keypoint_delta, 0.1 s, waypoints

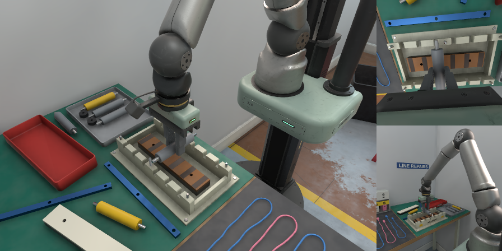R -34 455 473, 0 100 0, -69 0 72, 23. Base. Camera 539, -1 64 77, 100 1 0

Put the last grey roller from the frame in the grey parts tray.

R471474538485500517516500484 B500500500
